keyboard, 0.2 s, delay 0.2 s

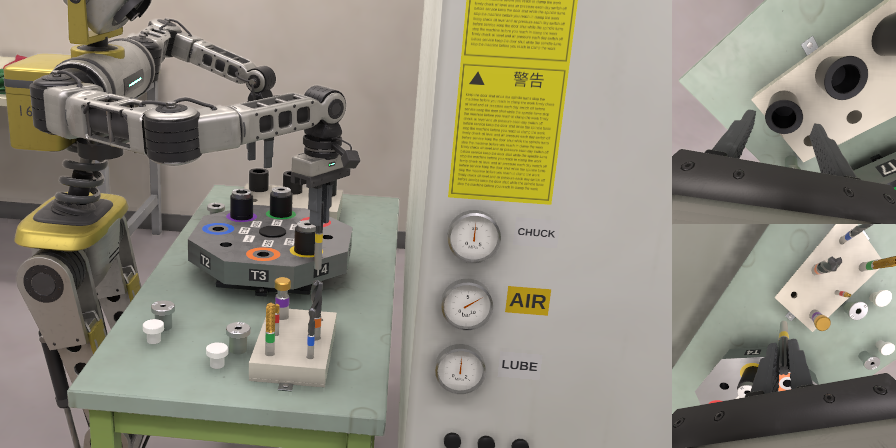R -5 547 1456, 0 100 -1, -65 0 -76, 13. L -168 640 2112, 0 100 0, 60 0 -80, 68. Base. Camera 767, 2 36 93, 100 -5 0

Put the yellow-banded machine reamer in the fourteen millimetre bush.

R> a6 r19 w40 x13
